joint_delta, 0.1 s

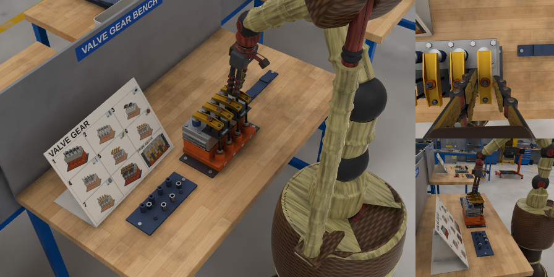R joints 14 -3 31 103 6 40 -27, 536 -108 226, 16 2 -99, 16 -99 0, 29. Torso joints 190. Base. Camera -424 941 1451, 50 -47 -72, -70 -71 -2

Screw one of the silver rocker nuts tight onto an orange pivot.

R496487495507498510506500 B500500500
